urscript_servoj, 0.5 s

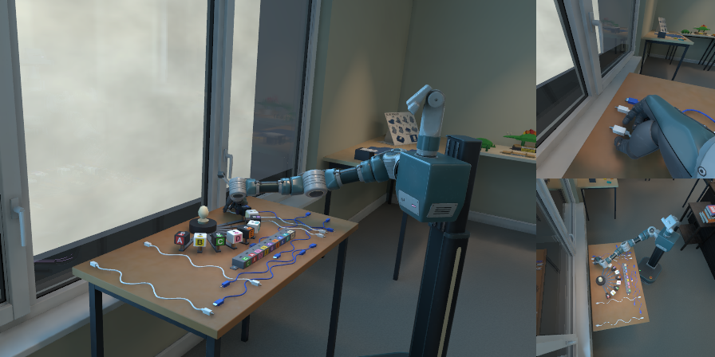R joints 62 31 -40 32 -2 -90 139, 648 -557 15, 35 -42 -84, -71 -70 6, 15, tips 16 26 124, 15 69 126, 6 43 74, -10 40 66, -22 39 60. Torso joints 626. Base. Camera 1023 1411 714, -26 -93 -26, -97 25 7
servoj([1.0783, 0.5441, -0.6915, 0.5658, -0.0347, -1.5635, 2.4315])
rq_move(216)
set_thumb([0.016, 0.026, 0.124])
set_index([0.015, 0.069, 0.126])
set_middle([0.006, 0.043, 0.074])
set_ring([-0.010, 0.040, 0.066])
set_little([-0.022, 0.039, 0.060])
set_torso([0.626])
set_base([0.000, 0.000, 0.0000])

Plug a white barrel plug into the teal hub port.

servoj([1.0801, 0.5417, -0.6912, 0.5542, -0.0316, -1.5599, 2.4252])
rq_move(253)
set_thumb([0.015, 0.035, 0.125])
set_index([0.016, 0.057, 0.126])
set_middle([0.006, 0.043, 0.075])
set_little([-0.021, 0.039, 0.060])
set_base([0.000, 0.000, 0.0001])
